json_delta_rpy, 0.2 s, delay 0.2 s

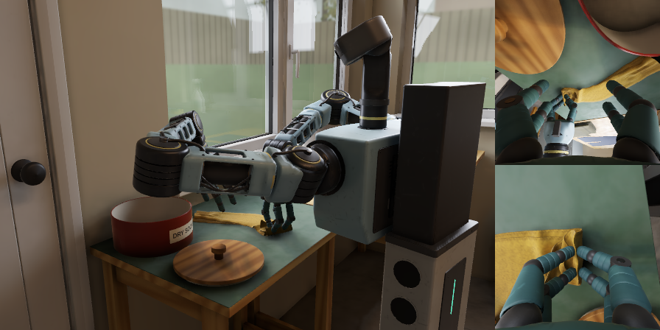R 302 58 22, 0 0 -100, -97 25 0, 0, tips 18 -10 128, 19 7 127, -19 9 128, -19 -8 128. L 383 205 121, -8 -37 -93, 98 -20 -1, 81, tips 19 48 131, 19 -48 131, -19 -48 131, -19 48 131. Base. Camera -448 830 466, 73 -64 -24, -66 -75 -1

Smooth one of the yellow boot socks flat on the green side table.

{"right": {"position": {"x": 18.6, "y": -3.3, "z": 18.1}, "rotation": {"roll": 1.7, "pitch": 6.5, "yaw": 0.1}, "middle": {"middle_x": 0.0, "middle_y": -1.1, "middle_z": 0.2}}, "left": {"grip": 0.73}}
